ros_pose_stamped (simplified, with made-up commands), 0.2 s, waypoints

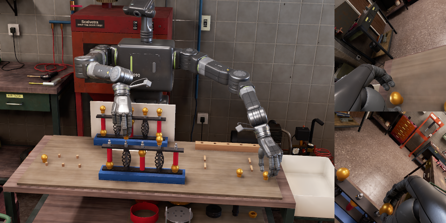R 679 6 1091, 5 1 -100, 98 18 5, 18, tips 16 28 124, 24 60 126, 6 63 125, -10 43 56, -22 42 51. L 634 564 929, 4 2 -100, -87 -50 -4, 40, tips 16 -18 125, 24 -73 125, 6 -74 125, -10 -40 66, -22 -39 59. Base. Camera 2193 250 1755, -93 -6 -35, -7 100 3
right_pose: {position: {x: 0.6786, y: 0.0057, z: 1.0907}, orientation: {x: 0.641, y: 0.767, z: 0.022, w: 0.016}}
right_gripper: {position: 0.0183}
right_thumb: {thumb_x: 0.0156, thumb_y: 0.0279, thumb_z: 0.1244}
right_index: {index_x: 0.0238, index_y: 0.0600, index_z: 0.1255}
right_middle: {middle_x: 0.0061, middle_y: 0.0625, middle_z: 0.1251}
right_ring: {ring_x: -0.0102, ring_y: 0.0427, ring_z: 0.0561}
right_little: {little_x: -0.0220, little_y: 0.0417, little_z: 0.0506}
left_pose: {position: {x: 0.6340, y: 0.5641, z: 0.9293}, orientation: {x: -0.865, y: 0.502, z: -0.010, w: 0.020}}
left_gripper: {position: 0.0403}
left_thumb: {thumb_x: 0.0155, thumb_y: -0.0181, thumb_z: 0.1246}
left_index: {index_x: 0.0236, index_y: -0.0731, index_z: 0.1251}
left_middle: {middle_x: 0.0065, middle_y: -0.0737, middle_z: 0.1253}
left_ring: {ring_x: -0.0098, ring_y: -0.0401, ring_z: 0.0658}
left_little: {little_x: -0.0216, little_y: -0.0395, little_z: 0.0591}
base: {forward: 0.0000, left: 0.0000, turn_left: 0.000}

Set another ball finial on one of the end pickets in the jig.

right_pose: {position: {x: 0.6783, y: 0.0056, z: 1.0834}, orientation: {x: 0.640, y: 0.768, z: 0.023, w: 0.015}}
right_gripper: {position: 0.0033}
right_thumb: {thumb_x: 0.0162, thumb_y: 0.0394, thumb_z: 0.1214}
right_index: {index_x: 0.0231, index_y: 0.0537, index_z: 0.1235}
right_middle: {middle_x: 0.0061, middle_y: 0.0575, middle_z: 0.1240}
right_ring: {ring_x: -0.0104, ring_y: 0.0426, ring_z: 0.0560}
right_little: {little_x: -0.0214, little_y: 0.0411, little_z: 0.0510}
left_pose: {position: {x: 0.6337, y: 0.5642, z: 0.9203}, orientation: {x: -0.865, y: 0.502, z: -0.010, w: 0.021}}
left_gripper: {position: 0.0323}
left_thumb: {thumb_x: 0.0145, thumb_y: -0.0231, thumb_z: 0.1247}
left_index: {index_x: 0.0236, index_y: -0.0691, index_z: 0.1251}
left_middle: {middle_x: 0.0065, middle_y: -0.0687, middle_z: 0.1253}
left_ring: {ring_x: -0.0098, ring_y: -0.0401, ring_z: 0.0656}
left_little: {little_x: -0.0214, little_y: -0.0395, little_z: 0.0588}
base: {forward: 0.0001, left: 0.0001, turn_left: 0.000}
